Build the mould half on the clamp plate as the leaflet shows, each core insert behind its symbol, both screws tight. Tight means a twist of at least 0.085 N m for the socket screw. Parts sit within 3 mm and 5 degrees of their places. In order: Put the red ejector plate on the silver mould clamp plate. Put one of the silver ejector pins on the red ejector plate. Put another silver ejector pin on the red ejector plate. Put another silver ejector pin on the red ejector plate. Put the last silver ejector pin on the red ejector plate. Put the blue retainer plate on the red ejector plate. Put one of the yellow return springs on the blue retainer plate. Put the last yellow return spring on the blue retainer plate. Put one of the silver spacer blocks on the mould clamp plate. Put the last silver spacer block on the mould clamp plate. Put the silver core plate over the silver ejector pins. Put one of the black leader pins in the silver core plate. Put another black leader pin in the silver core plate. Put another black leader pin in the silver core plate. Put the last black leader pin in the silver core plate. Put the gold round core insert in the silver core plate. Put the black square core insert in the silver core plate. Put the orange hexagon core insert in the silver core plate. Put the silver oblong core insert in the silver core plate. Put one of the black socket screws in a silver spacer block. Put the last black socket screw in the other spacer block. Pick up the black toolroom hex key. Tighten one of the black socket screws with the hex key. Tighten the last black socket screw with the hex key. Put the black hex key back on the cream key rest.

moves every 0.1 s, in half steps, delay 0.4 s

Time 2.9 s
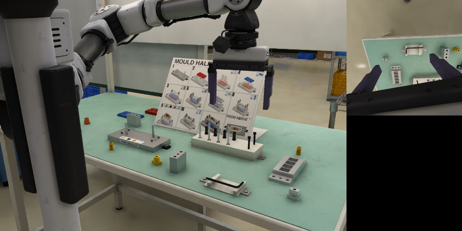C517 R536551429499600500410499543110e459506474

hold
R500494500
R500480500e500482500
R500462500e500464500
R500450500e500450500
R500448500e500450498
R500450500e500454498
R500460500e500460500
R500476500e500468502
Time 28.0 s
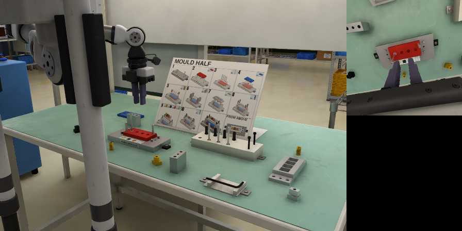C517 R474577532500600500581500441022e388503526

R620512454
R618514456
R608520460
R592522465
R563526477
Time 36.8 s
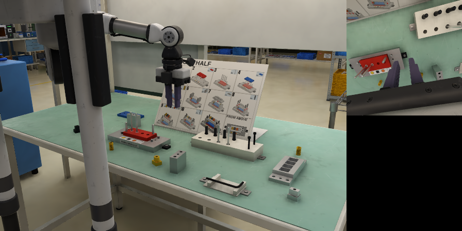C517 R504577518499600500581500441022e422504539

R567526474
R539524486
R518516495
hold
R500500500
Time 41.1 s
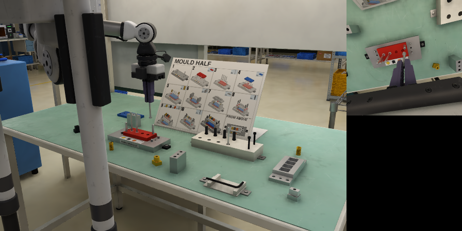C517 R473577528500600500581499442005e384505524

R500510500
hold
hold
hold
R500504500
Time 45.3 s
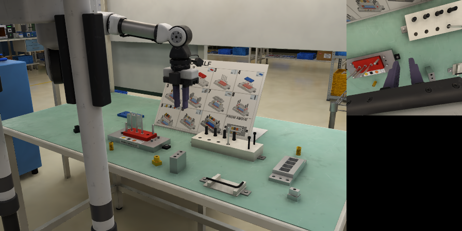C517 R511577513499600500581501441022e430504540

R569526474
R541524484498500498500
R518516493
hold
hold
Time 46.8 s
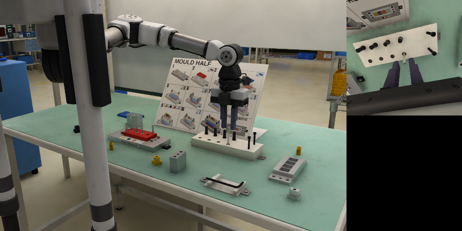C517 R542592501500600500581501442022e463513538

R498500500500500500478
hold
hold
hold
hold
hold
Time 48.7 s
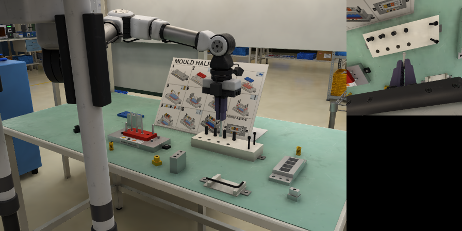C517 R531581500500600501581500441005e448506540

R379508552
R385512564e356514459
R396514572
R412518571
R431520562
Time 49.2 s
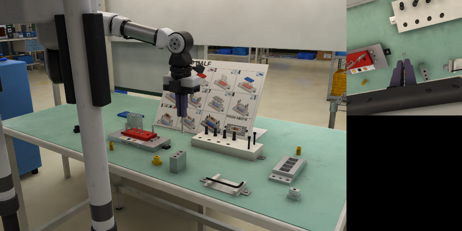C517 R499581507500600500581500441005e412504537

R454522544
R474522529
R489514515
hold
hold
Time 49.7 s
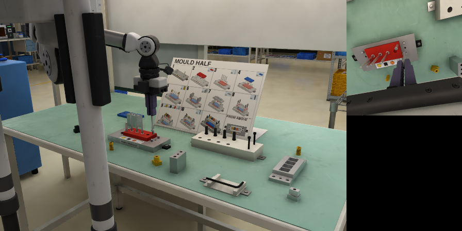C517 R478584522500600499581499441005e390507528

hold
R500506502
R500510502
R500510502
R500506500
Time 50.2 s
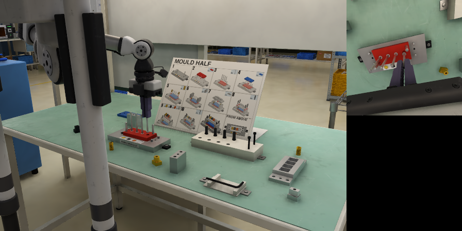C517 R475587526500600500581500441005e386508526

R500506500
R500508500
R500510500
R500508500
R500506500
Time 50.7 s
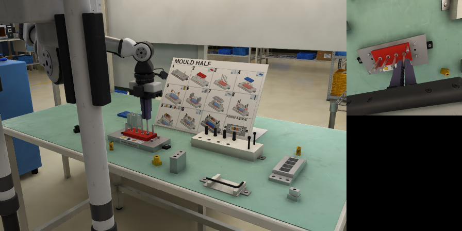C517 R474589526500600500581500441005e387509527

hold
hold
R500500500500500500510
R500500500500500500508
hold
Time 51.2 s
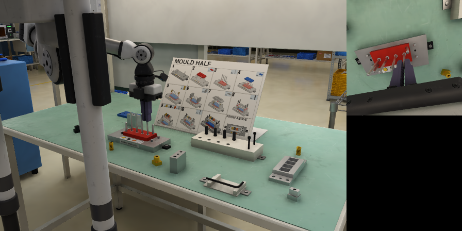C517 R474591526500600500581500441005e387510527

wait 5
R500482500
R500462500
R498448504500502500500
R495446512500508500540
R484460545500526500540
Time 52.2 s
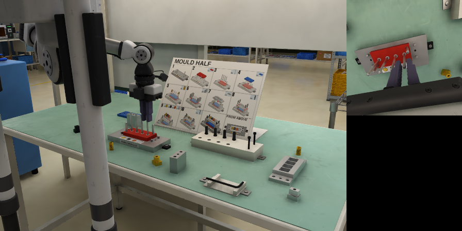C517 R474591526500600500581500441013e387510527

R476478579500544500540
R465496606500558500540
R462506616502564500540
R460514620502566500531
R460518620502568502500
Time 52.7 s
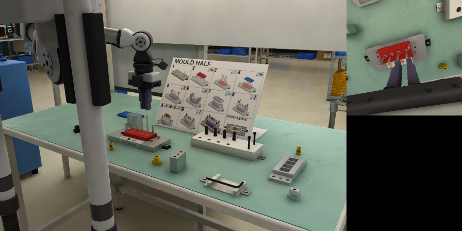C517 R473580529500600500577500436018e384505524

R462522620502568502500
R462526622502568500500
R460532620500568500500
R460536620502568500500
R462540618502566502500
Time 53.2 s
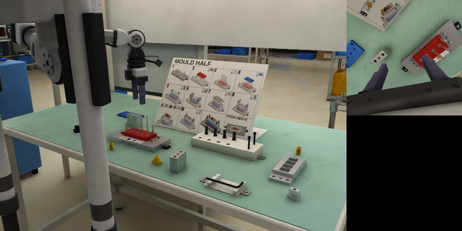C517 R463582560500600500527500404078e382512524

R464546616502566502500
R469554604502560500500
R475558587502552500500
R483552557504538500500
R492540530504524500500
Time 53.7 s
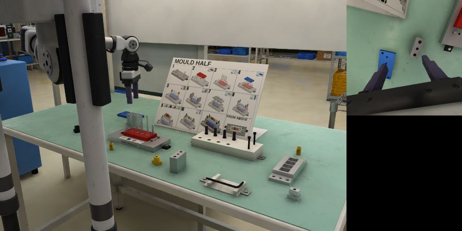C517 R455589587500600499476499403078e387519529

R497524512502510500500
hold
hold
hold
hold
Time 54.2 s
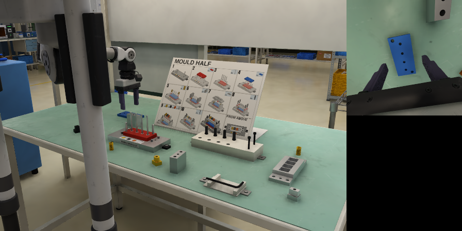C517 R449602606501600500439500420078e396529534

R500512502500502502500
R500526502
R500536502
R500536502
R500532502
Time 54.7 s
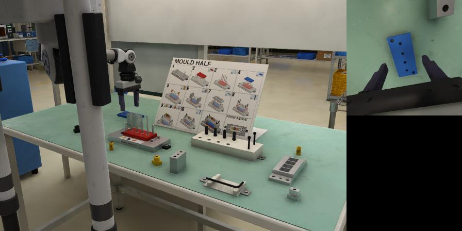C517 R449603606500600500439500421078e397529534

R500526500
hold
R500506500
hold
R500500500500500500466
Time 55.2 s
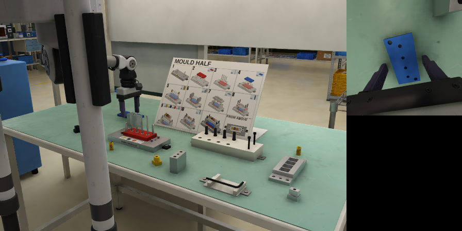C517 R449611607499600500439499421078e398533535

hold
hold
hold
hold
hold
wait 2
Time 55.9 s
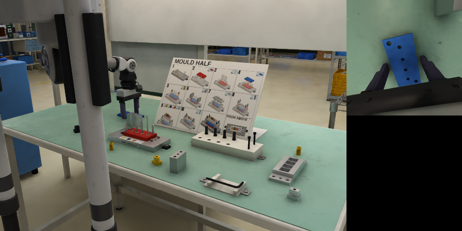C517 R449612607499600500439499421057e398533535

R502482498
R502460494
R505434478
R508418458
R516412431500498500500
R523416407e448452469
R528428388e446462465
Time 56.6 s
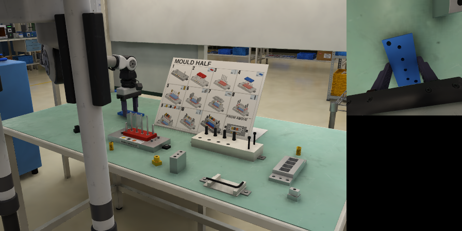C517 R449609606499600500439499421056e398532534

R528438380e454462466
R530448376500498500500e460464468
R529458372e466470470
R531464370498498500500e473470473
R531472370
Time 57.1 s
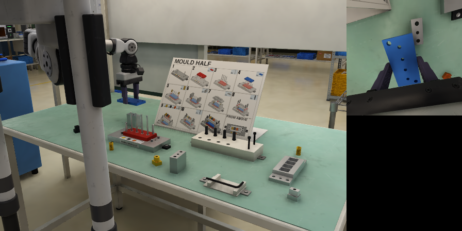C517 R453589588499600500439500420056e386520528

R531478370498498498500
R531486372498498498500
R528500386
R523514409498498500500
R515528447
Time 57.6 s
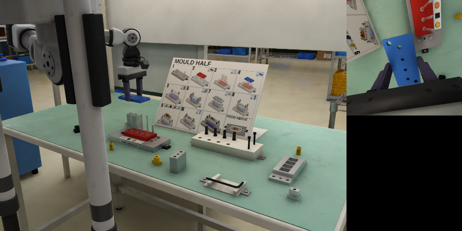C517 R461579557499600501441500420056e378512521

R507532480
R500522498
R500508500
hold
hold
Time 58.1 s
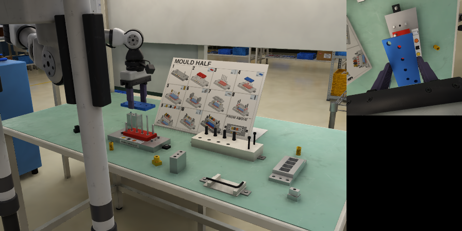C517 R467581532500600500442500419056e378511521

R500500500
hold
R500506500
R500510500500502500500
R500510500
R500506500
R502504500
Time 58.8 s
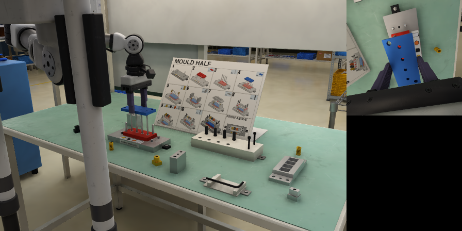C517 R467583532500600500442500419056e378512521

R502506500
R500506500
R498506500
hold
hold
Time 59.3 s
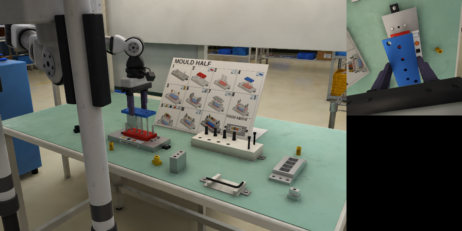C517 R467585532500600500441500419056e378513521

hold
R500506500
R500514500
R500522500
R500526500
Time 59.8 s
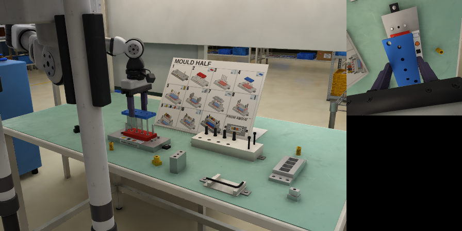C517 R467587532500600500441500419056e378513521

R500528500
R502524500
R500518500
R500512502
R500516502
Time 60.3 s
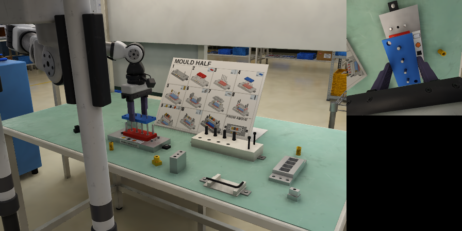C517 R467591532500600500441500419056e378515522

R500522500
R500530502
R500526502
R500524502
R500524502
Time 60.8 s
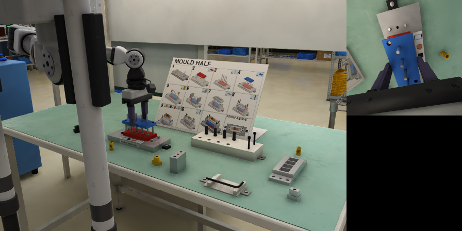C517 R467597532500600500441500419056e379518523

R500518502
R500512502
hold
hold
R500502502502500500510
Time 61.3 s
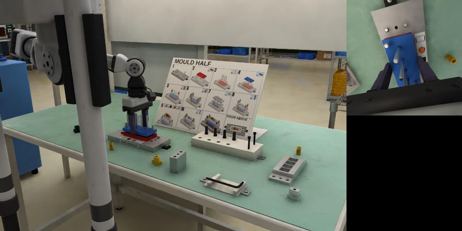C517 R467603532500600499441499419056e380522523

R500502502502500500509
hold
hold
hold
hold
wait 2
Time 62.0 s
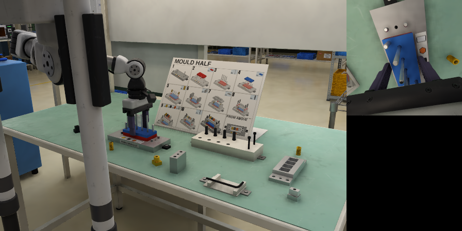C517 R467604532500600500441500419066e380522524

R500480500e494496496
R502456498500500500472
R506428498
R514412495500498500500
R532396490
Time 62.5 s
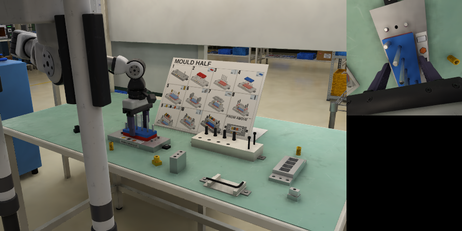C517 R467603532500600500441500419065e379522523

R553390483498496500500
R581400476498496500500
R603420471498496500500
R618446466500496500500
R626464465500494500500
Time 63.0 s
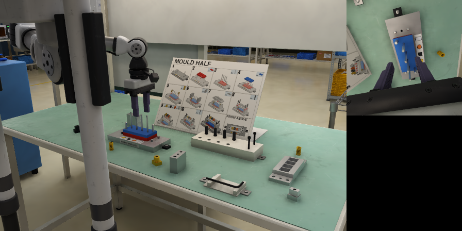C517 R473580530500600500442500418037e383510525

R630482463
R632494461498494498500
R630506461
R630514463500494498500
R630522463
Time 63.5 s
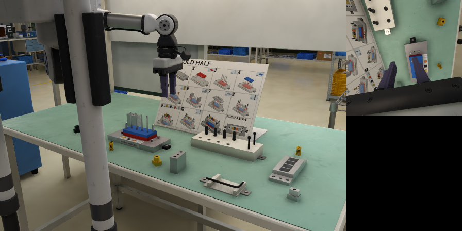C517 R501567522499600500446500416037e413501537

R630526463500494500500
R628530463
R628536465500494498500e629534477
R626540465500494498500e623540470
R624544465500494498500
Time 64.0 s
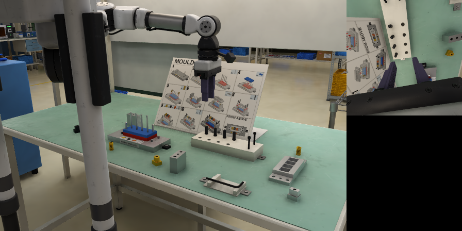C517 R530570513499600500449500414037e441502540

R624546465500496498500
R622550468500496498500
R623556470500496498500
R619558470502496498500
R609558470502496498500
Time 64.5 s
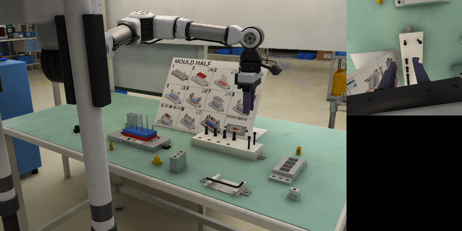C517 R565580503499600499454499411037e480511530

R593556475502496498500
R565548485500496498500
R542538492
R520522501
hold
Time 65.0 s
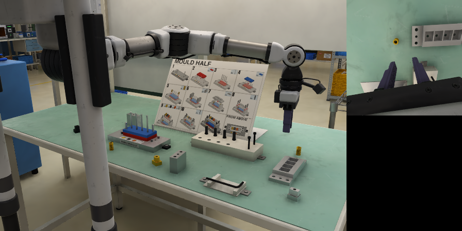C517 R593594495499600500457499410037e505523511

hold
hold
R500516506502500500500
R503530512
R501542510
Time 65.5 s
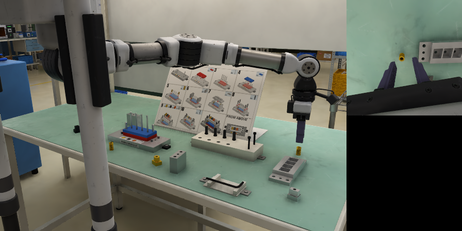C517 R599599494500600500458500409037e510527505

R500540506
R500536502
R500528500
R500518500
hold
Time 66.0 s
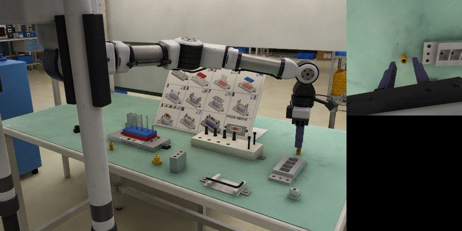C517 R599606496500600500458500409037e510530504

hold
R500500500500500500470
hold
hold
hold
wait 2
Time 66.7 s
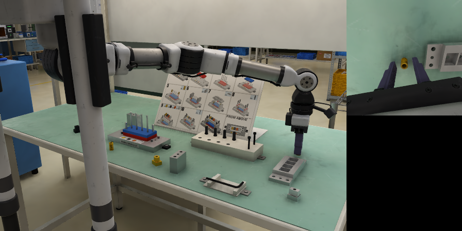C517 R599609496500600500458501409037e510533503

hold
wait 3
R498480500500498500500
R492460502
R472438507500494500500
R449430513500490502500
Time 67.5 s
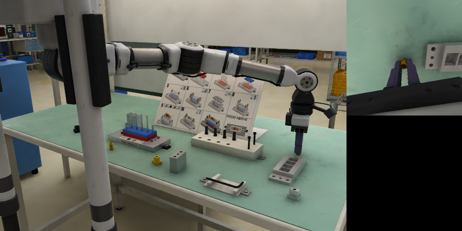C517 R599609496500600500458500409013e510533503

R423424522500486502500
R403426527500484500500
R388432532500482500500
R382438532498482502500
R380446532498482502500
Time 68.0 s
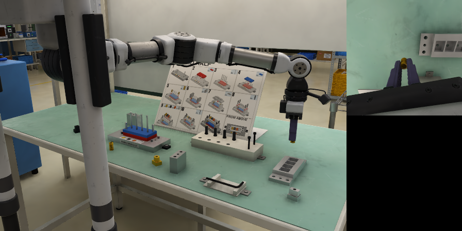C517 R590595498500600501464501407013e502523514

R378452532498482502500
R376456533500480502500
R374460535500480502500
R374464535500480502500
R372468535498482502500
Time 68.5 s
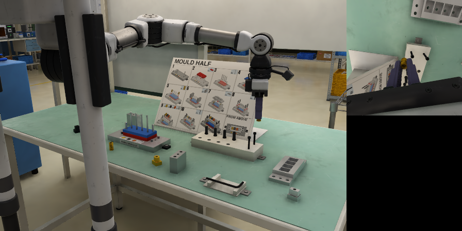C517 R564582505501600501477501403013e481512530

R372472535498482502500
R372474535498480502500
R370478535500480502500
R370482537500480500500
R370488537500480500500
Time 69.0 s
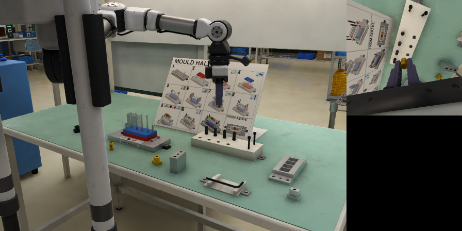C517 R530572515500600501495501400013e443501539

R370492537498480502500
R368498535500482502500
R368506537500482502500
R370516537500480500500
R374526537500480500500
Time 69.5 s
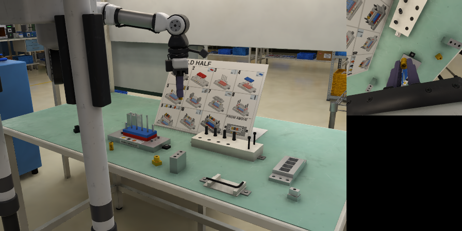C517 R498568523500600500512500401013e408497534

R380544532500482502500
R391558530500482502500
R419572522500486500500
R447574515500490500500
R472564507500494502500
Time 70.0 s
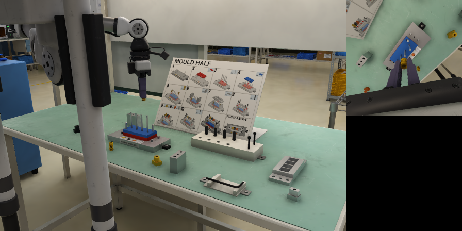C517 R466573532500600500527500404013e377501517

R488546505500494502500e492526502
R498524500
hold
hold
hold
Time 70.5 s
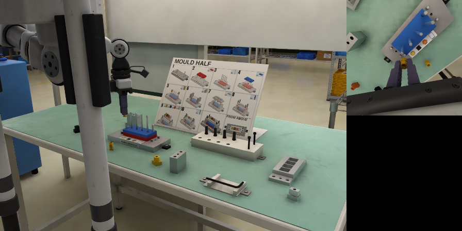C517 R453588535500600500535500406013e369508511

R504502500
R506506498
R506508498
R502508500
R500506500
R500504500
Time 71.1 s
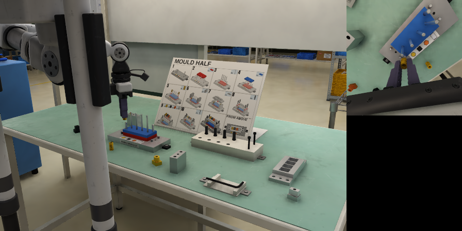C517 R453590535500600500536500407013e369510512

R502506500
R500508500
R500516500
R500522500
R500528500
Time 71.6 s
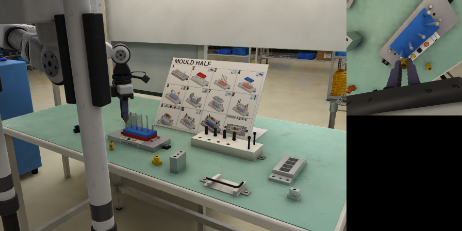C517 R454592535500600500536500407013e369511512

R500526500
R500520500
R500510500
R500504500
hold
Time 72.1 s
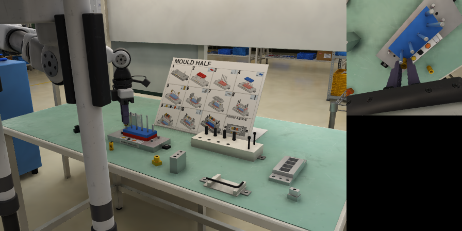C517 R454597535500600500536500407013e370514513

hold
R500500502500500500510
hold
R500500500
hold
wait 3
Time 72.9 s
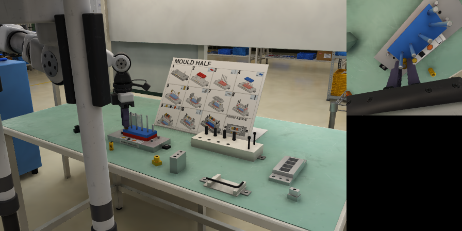C517 R454599535500600500536500407013e370515514

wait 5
R500486500
R500470500
R500452500
R500442500
R500434498
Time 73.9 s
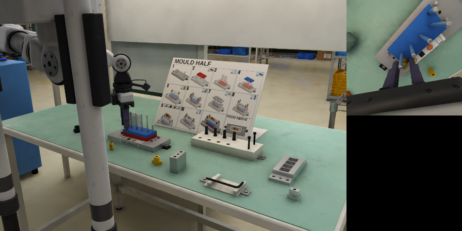C517 R454599535500600500536500407023e370514514

R500432498
R500442500
R500460500
R500480500
hold
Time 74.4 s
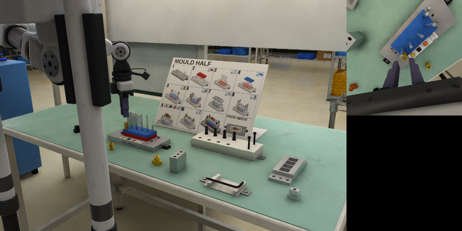C517 R454585535500600500536500407023e369506511

hold
hold
B495501500
B484504500
B468508500
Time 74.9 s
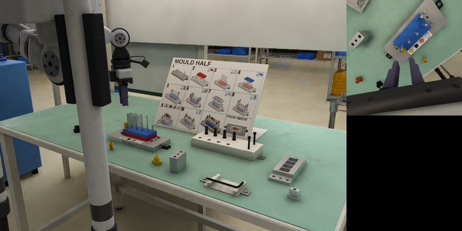C517 R454578535500600500536500407023e369503509

B454512500
B448513500
B452513500
B465509500
B482505500
hold
